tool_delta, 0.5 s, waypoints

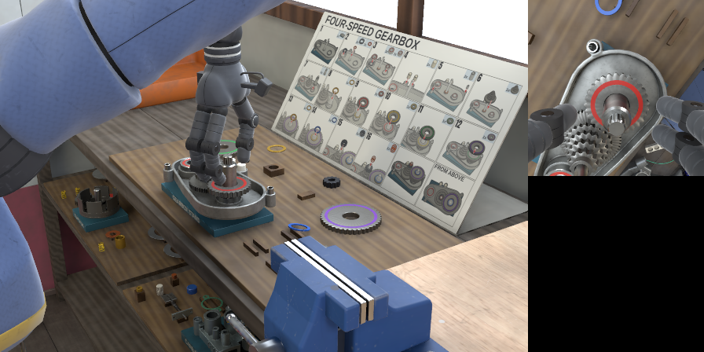R -74 477 1155, 0 100 0, -52 0 -86, 75, tips 0 -49 177, 15 48 178, -15 48 178. Base. Camera 597, -1 40 92, 100 2 0

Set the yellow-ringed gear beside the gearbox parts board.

R528507482500500496477t500512484i500487483m500487482 B500500500
